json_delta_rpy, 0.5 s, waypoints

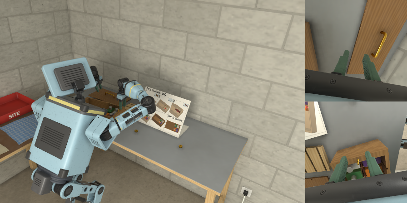R 457 -125 174, 0 5 -100, -100 -4 0, 42. L 636 260 145, 29 -1 -96, 96 -1 29, 33. Base. Camera -913 -1090 1137, 78 40 -48, 48 -87 6

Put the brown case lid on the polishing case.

{"right": {"position": {"x": -20.3, "y": -130.1, "z": -97.5}, "rotation": {"roll": -2.7, "pitch": 0.0, "yaw": -3.8}, "grip": 0.41}, "left": {"position": {"x": 111.5, "y": 14.3, "z": -57.5}, "rotation": {"roll": 0.0, "pitch": -6.7, "yaw": -2.5}}, "base": {"forward": 0.0, "left": -0.1, "turn_left": 0.0}}
